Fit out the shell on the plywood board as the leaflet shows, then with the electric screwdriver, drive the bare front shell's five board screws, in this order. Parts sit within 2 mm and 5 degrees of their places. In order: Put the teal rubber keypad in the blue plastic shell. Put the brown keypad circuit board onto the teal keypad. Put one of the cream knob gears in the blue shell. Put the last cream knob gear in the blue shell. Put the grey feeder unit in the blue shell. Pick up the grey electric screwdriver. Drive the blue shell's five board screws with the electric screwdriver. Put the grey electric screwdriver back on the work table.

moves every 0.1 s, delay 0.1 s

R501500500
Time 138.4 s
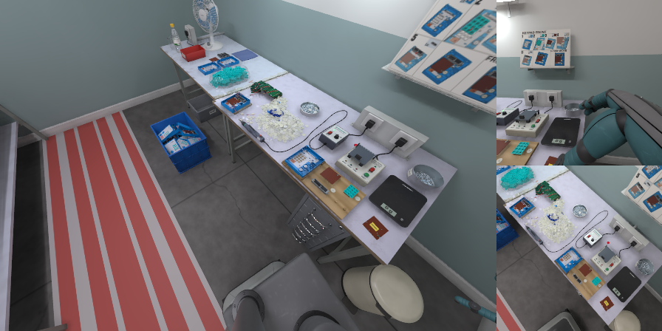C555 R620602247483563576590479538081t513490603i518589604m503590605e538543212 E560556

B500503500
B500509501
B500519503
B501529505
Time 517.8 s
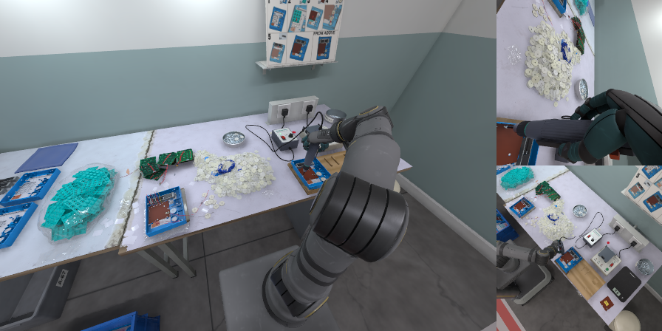C545 R558597370516589543408498539031t513514605i520558605m506559606e532548278 E483545

hold
hold
R499499500t502515497i499492498m499492496
hold
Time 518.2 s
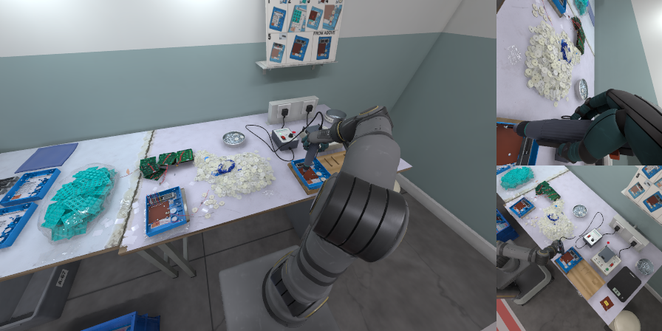C545 R559597370516589543408498539031t513514605i520558605m506559606e532548278 E483545

hold
hold
hold
hold
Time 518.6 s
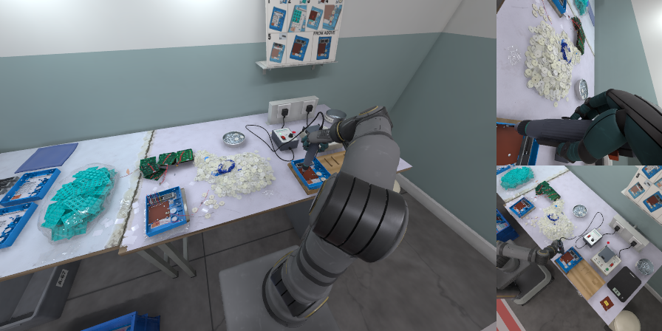C545 R558597370516589543408498539031t514514605i520558605m505558605e532548278 E483545

Rt499515498m501493498
hold
hold
R502499500
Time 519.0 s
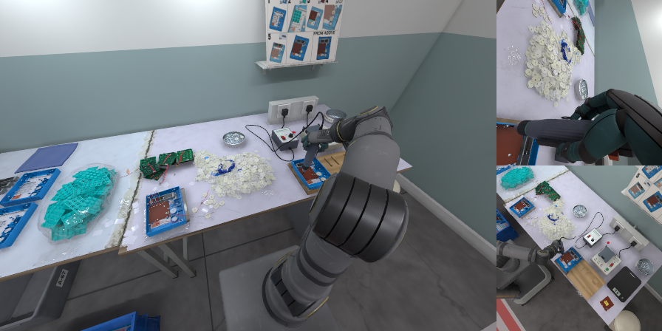C545 R558597370516589543408498539032t513514605i520558605m506558605e532548278 E483545

R503499500
hold
R502499500
hold
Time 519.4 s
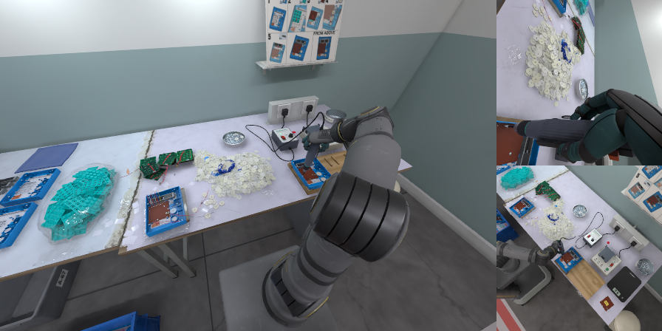C545 R559597370516589542408498539032t513514605i521558605m506558605e532548278 E483545

hold
hold
hold
hold
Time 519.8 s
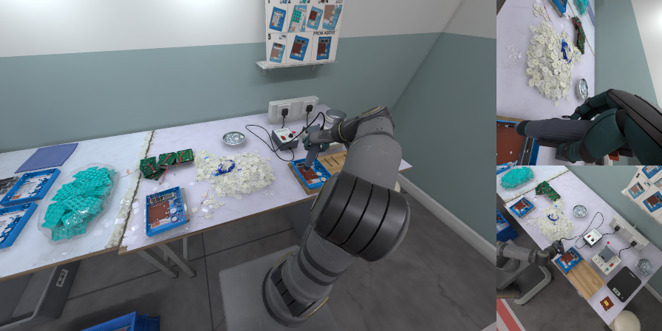C545 R559597370516589543408498539032t513514605i521558605m506558605e532548278 E483545

hold
R499498500
R498499499
hold
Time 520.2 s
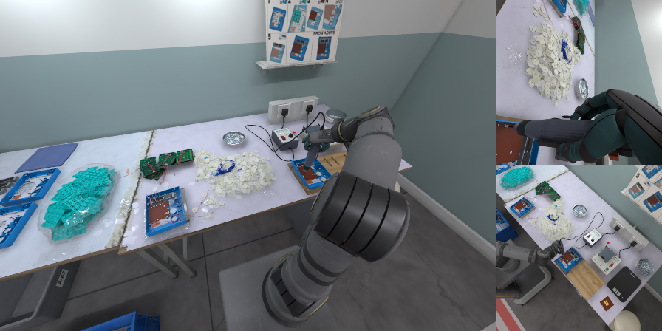C545 R559597370516589543408498539032t513514605i521558605m506558605e532548278 E483545

R499499500
hold
hold
hold
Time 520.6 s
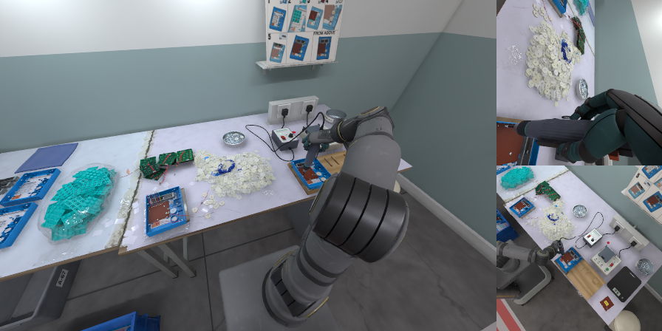C545 R559597369516589543408498539032t513514605i521558605m506558605e532548278 E483545

hold
hold
hold
hold
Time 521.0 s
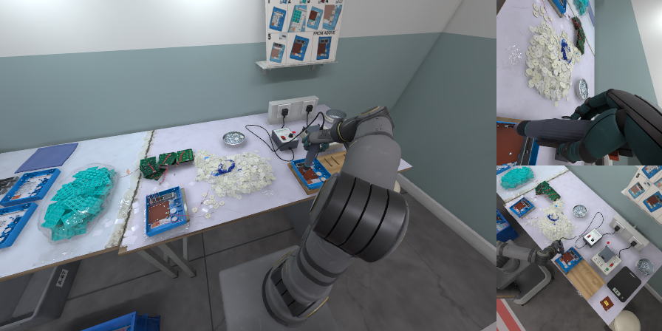C545 R559597370516589543408498539032t513514605i521558605m506558605e532548278 E483545

hold
hold
R500500500
hold
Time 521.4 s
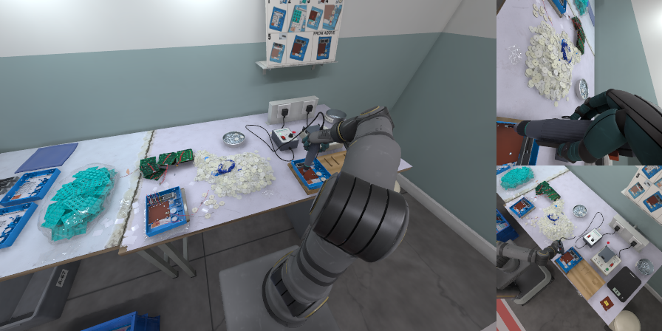C545 R559597370516589543408498539032t513514605i521558605m506558605e532548278 E483545

hold
hold
hold
hold
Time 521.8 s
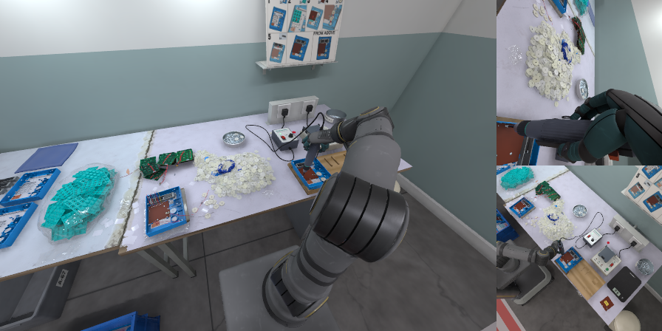C545 R559597369516589543408498539032t513514605i521558605m506558605e532548278 E483545

hold
hold
hold
R499499500
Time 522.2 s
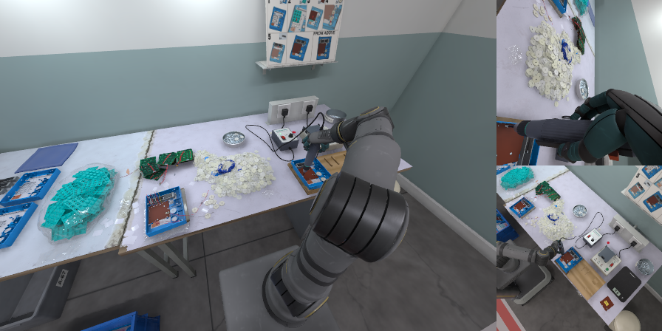C545 R559597369516589543408498539032t513514605i521558605m506558605e532548278 E483545

R499500500
hold
hold
hold
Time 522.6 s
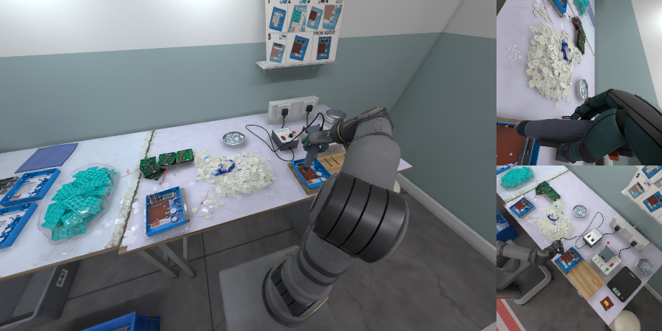C545 R559597369516589543408498539032t513514605i521558605m506558605e532548278 E483545

hold
hold
Rt501516497m499493497
hold
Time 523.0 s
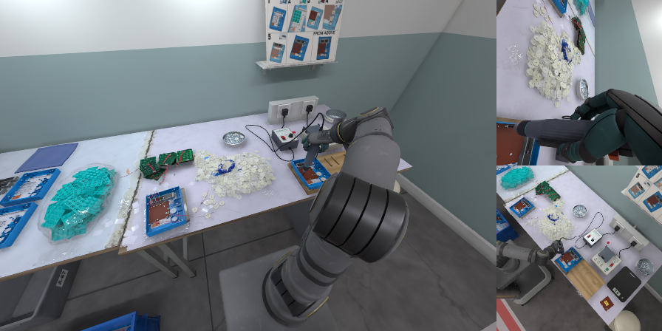C545 R559597369516589543408498539032t513514605i521558605m506558605e532548278 E483545

hold
R500499501
R500500501
hold
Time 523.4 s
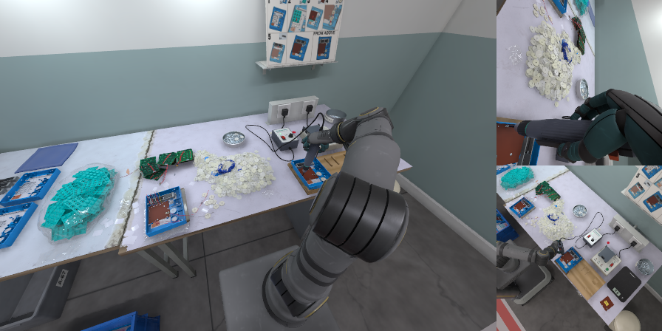C545 R559597369516589543408498539031t513514605i521558605m505558605e532548278 E483545

hold
hold
hold
hold
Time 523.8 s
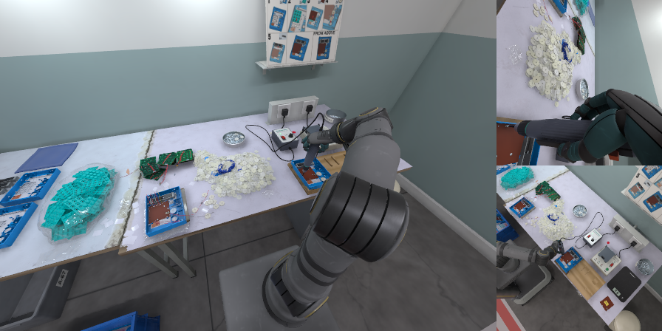C545 R559597370516589543408498539031t513514605i521558605m505558605e532548278 E483545

hold
hold
R501500500
hold
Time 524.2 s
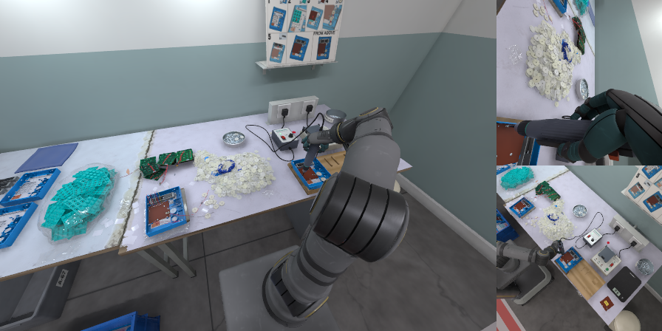C545 R559597370516589543408498539031t513514605i521558605m505558605e532548278 E483545

hold
hold
hold
hold
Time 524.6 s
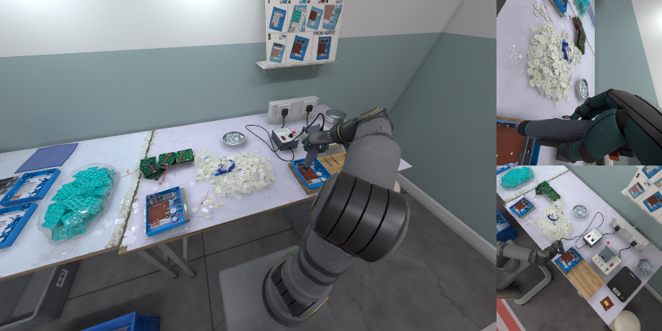C545 R559598370516589543408498539031t513514605i520558605m505558605e532548278 E483545

hold
hold
R500500500
R500501500
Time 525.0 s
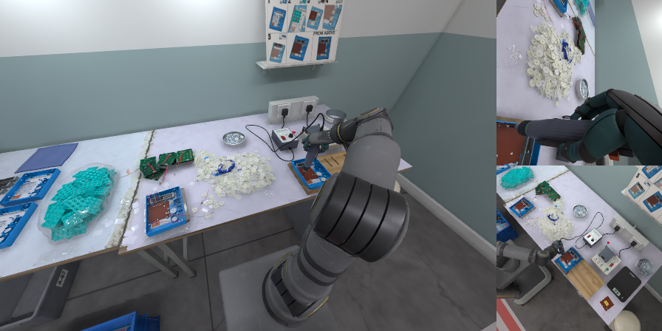C545 R559598370516589543408498539031t513514605i520558605m505558605e532548278 E483545

hold
hold
hold
hold
